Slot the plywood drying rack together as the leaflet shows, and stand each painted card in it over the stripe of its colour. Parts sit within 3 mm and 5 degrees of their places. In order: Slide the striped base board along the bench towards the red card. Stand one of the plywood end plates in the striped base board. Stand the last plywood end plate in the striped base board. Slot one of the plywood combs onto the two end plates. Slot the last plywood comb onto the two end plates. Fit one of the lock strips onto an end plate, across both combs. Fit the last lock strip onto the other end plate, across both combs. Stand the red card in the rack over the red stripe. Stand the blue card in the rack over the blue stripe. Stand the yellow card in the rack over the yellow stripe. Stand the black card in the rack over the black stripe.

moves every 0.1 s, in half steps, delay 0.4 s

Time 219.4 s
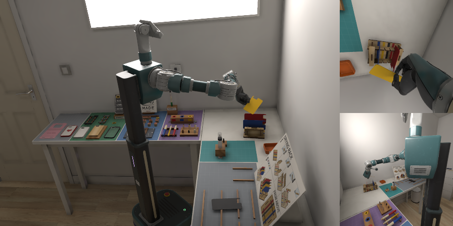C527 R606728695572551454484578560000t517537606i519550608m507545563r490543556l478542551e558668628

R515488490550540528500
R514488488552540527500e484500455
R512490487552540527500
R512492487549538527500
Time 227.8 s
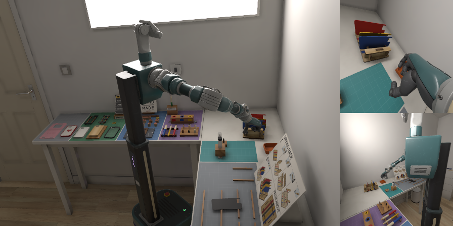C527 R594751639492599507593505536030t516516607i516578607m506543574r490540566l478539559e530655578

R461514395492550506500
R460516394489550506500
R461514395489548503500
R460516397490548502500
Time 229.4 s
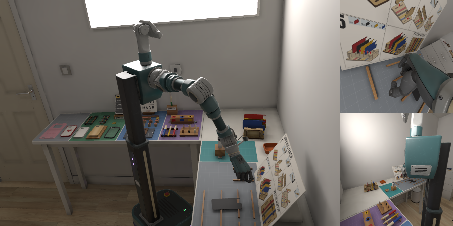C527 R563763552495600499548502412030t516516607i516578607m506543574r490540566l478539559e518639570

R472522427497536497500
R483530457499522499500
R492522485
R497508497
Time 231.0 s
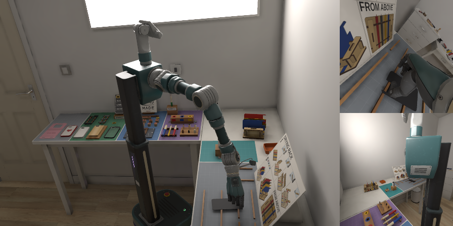C527 R553771521500600497501497400030t516516607i516578607m506543574r490540566l478539559e524650573

R497512503501500501500
R499524504
R497528506501500501500
R497522506
R499512504
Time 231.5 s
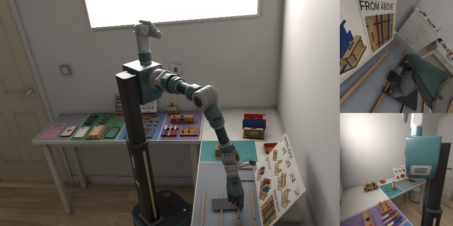C527 R552772522500600497501497400030t516516607i516578607m506543574r490540566l478539559e524650573

hold
hold
hold
R496502502t500502499i500497500
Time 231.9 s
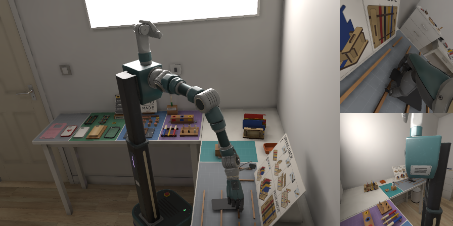C527 R552777522499600498501498400030t516516607i516578607m506543574r490540566l478539559e526655574

Rt501505499i501495500
hold
R497500503t501505500i501495500
Ri500495500
Ri500495500
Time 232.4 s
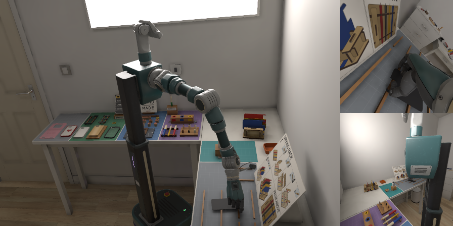C527 R552777522499600498501498400029t516516607i516578607m506543574r490540566l478539559e526655575

Rt500502500i500495500
Rt499500500i500498500
Rt500502499i501497498m500500498r500501498l501500499
Rt500505499i501495498l501500498
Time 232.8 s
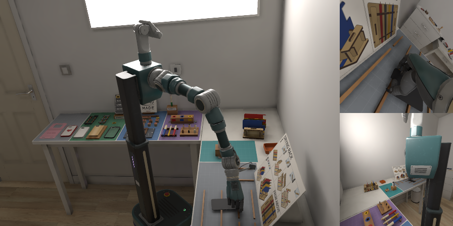C527 R552778522499600498501498400021t517521606i517571607m506543574r490540566l478539559e526655575

R497498503i501494498m500500497r500500497l500500497
Rt501505499i501493498m500500497r500500497
Rt500506498i501492498m500500497r500500497l500500498
R497496503t500507498i501492497m500500497l500501498
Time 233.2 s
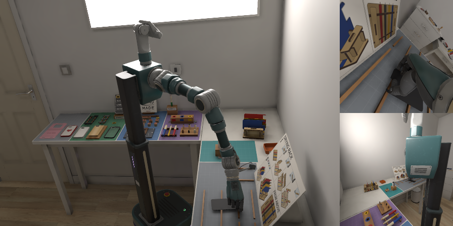C527 R552777522499600498501498400020t516521606i517570608m506543574r490540566l479539559e526655575

hold
R497494503t500508497i501490496m500501498r500501498l500501498
R497486503
R499476501t501510496i502489496m500501498r500501498
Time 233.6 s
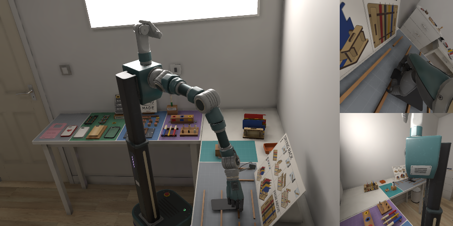C527 R552777522499600498501498400020t517522607i517570608m506543570r490540562l478539556e526655575

R499472501
R497474503
R497484503t500512496i502487495m500500498r499501498l500500499
R497492503501500501500
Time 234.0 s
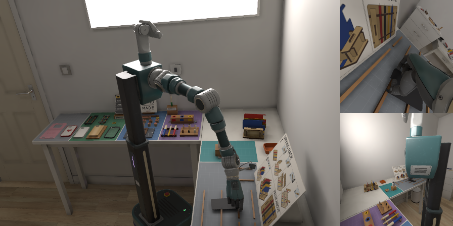C527 R552776522499600498501498400020t517522607i517570608m506544567r490541560l478541554e526654574

hold
Rt501513495i503486494m500500499r500501499l500501499
R497496503
R497482503
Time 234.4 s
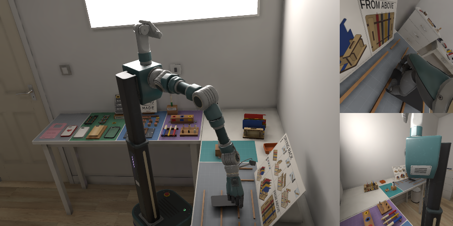C527 R552772522499600498501498400020t517522607i517570608m506544565r490542558l478541553e524649573

R499466507
R507452531500494500500
R516448562500488500500e471456487
R527446585499484501500e468460487
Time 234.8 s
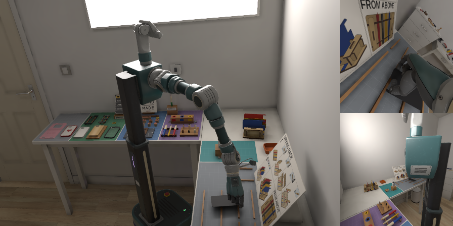C527 R552771522498600499501499400020t517522607i518569608m506544564r490543557l478542552e524649573

R531448598499480501500
R532450601500478500500
R532452601500480500500
R532452601501480501500
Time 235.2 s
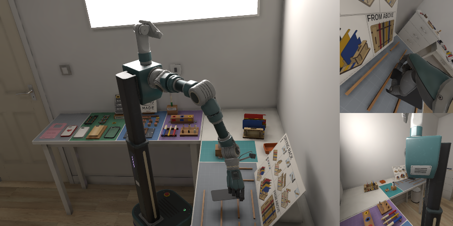C527 R554763528498600498505499400020t517522607i518569608m506544564r490543557l478542552e520641571

R532452604501480501500
R530454602500478500500
R532460604500478500500
R533466602500480500500
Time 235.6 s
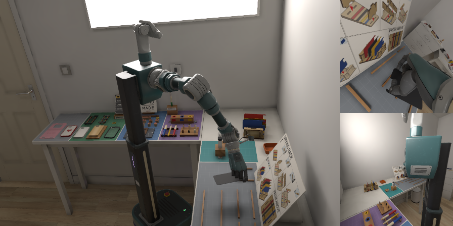C527 R561753548498600497519498402020t517522607i518569608m506544564r490543557l478542552e514634569

R533472605501480501500
R533478608501478501500
R533484608500478500500
R535490609500478500500
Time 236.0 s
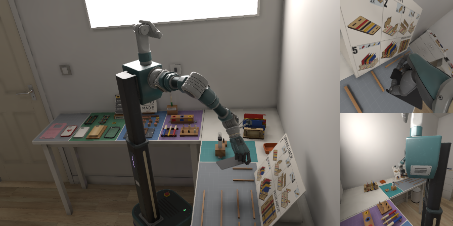C527 R568744569498600497534498406020t517522607i518569608m506544564r490543557l478542552e513632569

R535496609500478500500
R536498611500478500500
R533500611500478500500
R533500611501478501500
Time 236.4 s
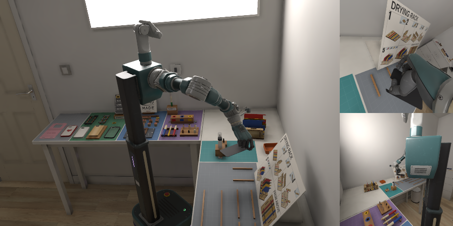C527 R575739590498600497547498412020t517522607i518569608m506544564r490543557l478542552e518637570

R533500611501476501500
R535500609500478500500
R535500609500478500500
R533500611500478500500t502514495i501486494m500501499r500500499l501500499e546558562
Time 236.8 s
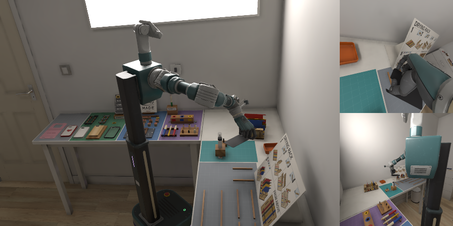C527 R583739613498600497560499420020t517522607i518569608m506544564r490543557l478542552e527650575

R533502611500478500500e545550566
R533504611500478500500
R533506608500476500500
R533506608500478500500
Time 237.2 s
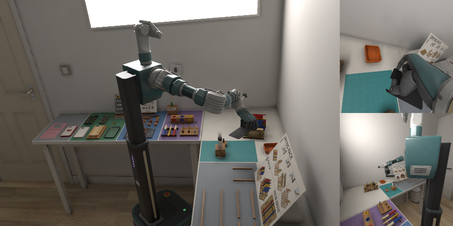C527 R591739636497600496572500431020t517522607i518569608m506544564r490543557l478542552e537664585

R533508608501478499500
R533508611501478499500
R533510608500478500500e524522586
R533510608500478500500e523516593
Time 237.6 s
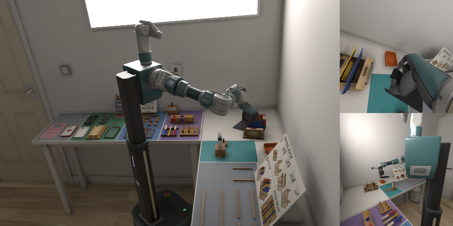C527 R598740658497600496582500443021t518522607i517569608m506545563r490543556l478542551e546674600

R533510608501478499500e517514593
R532510609501478499500e512516596
R530512605501478499500e507510595
R522520579501484499500
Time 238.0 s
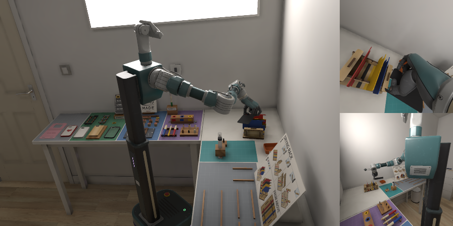C527 R606743681497600495590501457021t518522607i517569608m506545563r490543556l478542551e552681618

R513526548501490499500
R503522517
R499508504
hold
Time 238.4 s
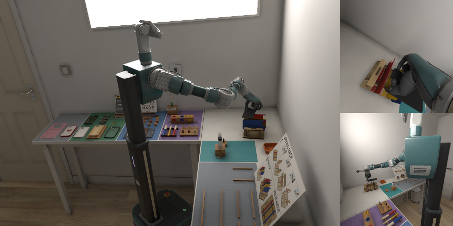C527 R613745703497600495596501472021t518522607i517569608m506545563r490543556l478542551e554684637

hold
hold
hold
hold
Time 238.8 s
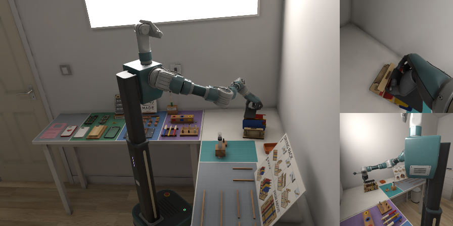C527 R615749709497600495597501476021t518522607i517569608m506545563r490543556l478542551e554685644

hold
hold
R497498497
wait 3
R494508497504498498500
R491516497508496497500t500514494i502487494
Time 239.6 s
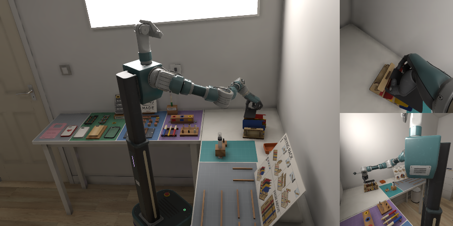C527 R615749709498600495597501476021t518522607i517569608m506545563r490543556l478542551e554685644

R493518496508496497500
R493512499
hold
hold
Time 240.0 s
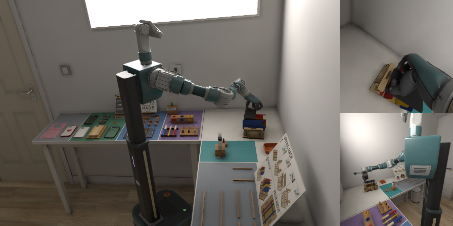C527 R615751709498600497597501477021t518522607i517569608m506545563r490543556l478542551e554685643

hold
hold
Rt500510496i502490496
Rt500504499i501496499
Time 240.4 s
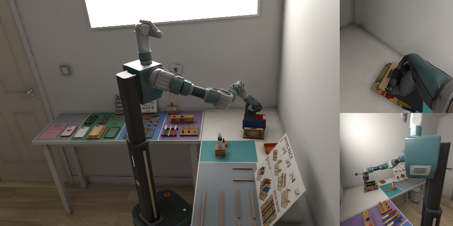C527 R614753709499600500598501478021t518522607i517569608m506545563r490543556l478542551e553687640

Rt500499500i500501500
Rt500498500
Rt500497500i499503500
Rt499495500i499506500m500499503r500499502l500499502
Rt499495500i499508499m500498507r500499504l500499503
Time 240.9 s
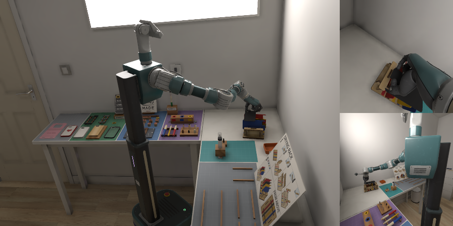C527 R614753709499600500598501478021t518522607i518569608m506545563r490543556l478542551e553687640

Rt498497500m500498507r500497505l501497504
Rm500499507r500499506l501498505
Rm500500505r500500504l500500503
Rr500501503l500500503
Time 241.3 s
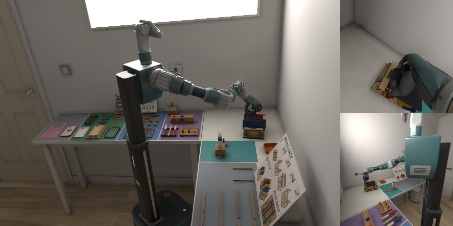C527 R614753709499600500598501478027t517518607i517574608m506545564r490542557l478541552e553687640

Rr500500502
Rm500500501r500500502l500500502
R497490500
R497482500r500499501l501500501
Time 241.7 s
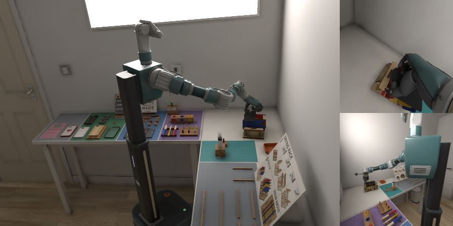C527 R614753709499600500598501478030t516516607i516579607m506543573r490541563l478539557e553687640

R497478500l501500501
R497480500
hold
R497494500
hold
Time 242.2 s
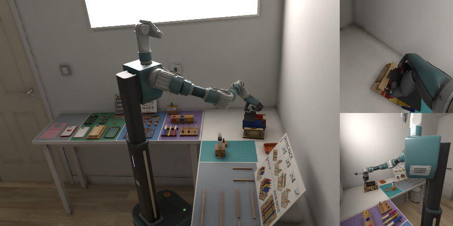C527 R614751709499600500598501478030t516516607i516579607m506543574r490541565l478539559e553687640

hold
R486488498489486503500t501505499i501494500
R473480497478472506500t501510499i501490500
R462476494468458508500t500502499i500497499l500500499
R453482494461452510500t500500499i500499500l500499500
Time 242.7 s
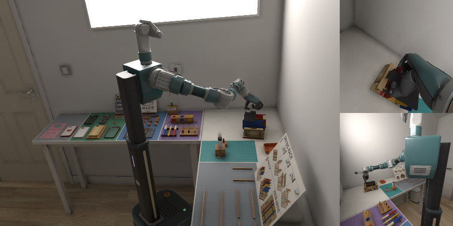C527 R615749709499600500598501478030t516516607i516579607m506543574r490540566l479539560e554686639

R452484493457450511500t500501500i500497501l500499500e509476503
R453486494457450511500i500496501e509476508
R457488493458450513500e507480507
R459492494459450511500t500502500i500498499l500501500e506484511
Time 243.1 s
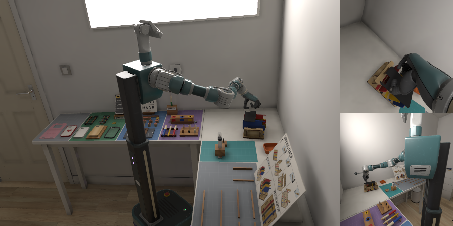C527 R610746707497599486600503495020t517522607i517571607m506543574r490540566l479539560e555683638

R462494494459450511500t501506498i501493497m500500498r500501498l500501498
R466494495457450511500t500501500i500499500m500501500r500501500l500501500
R469498495457450511500t500502499i500497499m500500499r500500499l501500499
R472500498459450511500t500499501i499504501m500500501r500500501l501500501
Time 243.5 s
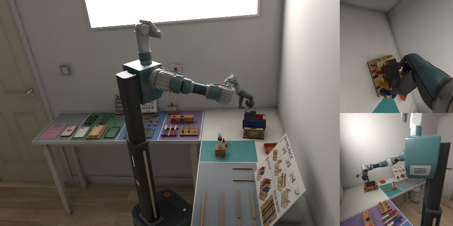C527 R601743705499590456595514528018t516523606i517569608m506543574r490540566l479538560e556679639

R474502495459450511500m500500501
R477502495458450510500r500500501l500500501
R477504495457450511500
R477504495458450513500e503486517
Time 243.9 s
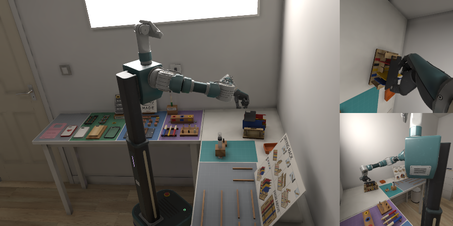C527 R595741703512574433578534552014t517526606i517566607m506544573r490541565l479539559e557676642

R481506494458450513500
R484508493459450511500
R487512493458450510500
R491514495458450510500
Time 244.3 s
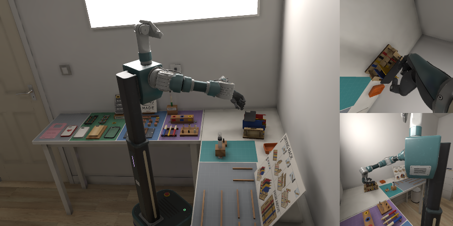C527 R592741701533554422554557562015t517526606i517569607m506544574r490540566l479539560e558675646

R497520494458450513500
R500522494458450513500
R504524493459450511500
R507526496459450511500
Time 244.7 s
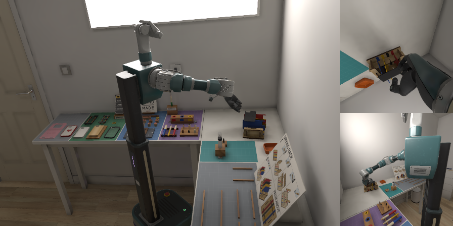C527 R590742700557534425526578556015t517526606i517569607m506544574r490540566l479539560e558673648

R510526495459450511500e500494508
R510524495461452510500e500492508
R508518494469462509500e502492504
R504512496480474506500
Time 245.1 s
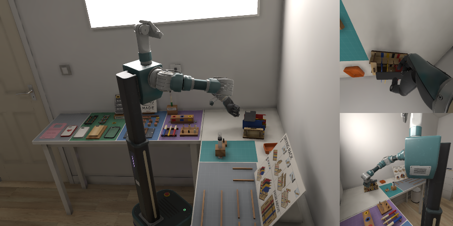C527 R591746699579520442502594535015t517526606i517569607m506544574r490540566l479539560e558673650

R500504497489488503500
R497500500
R497498500500500500500
hold
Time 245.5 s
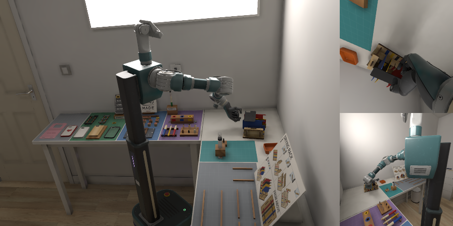C527 R594751699593514466488599507015t517526606i517569607m506544574r490540566l479539560e558672652

R497498500
hold
hold
hold
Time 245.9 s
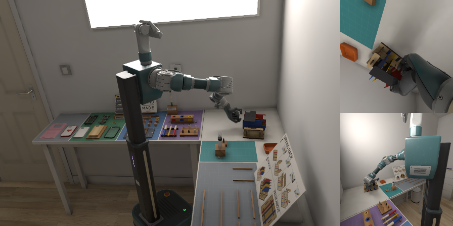C527 R595752699595514470486599501015t517526606i517569607m506544574r490540566l479539560e558672652

R503500500t500503500i500498500
R508500497501498499500t501505500i501495500
R518498495
R525498494501496499500i500495500
R524498495t500501500i500496500
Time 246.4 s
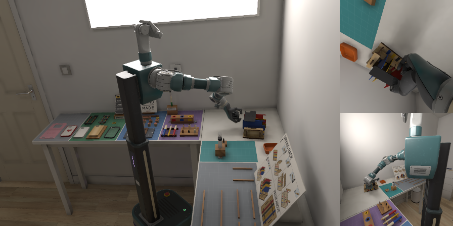C527 R595752699594514470486599502015t517526606i517569607m506544574r490540566l479539560e558672652

R514500497501498499500t500501500i501496500
R506498500t500502500i501495500
Rt500503500
Rt500503500i500495500
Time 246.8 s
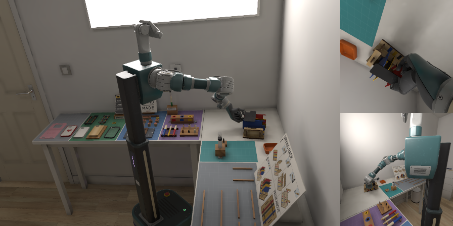C527 R599752698595513472487599502008t518531606i518563607m506544574r490540566l479539560e558671651

Rt500503500i500495500
Rt500503500i500495500
Rt500503500i501495500
Rt500503500
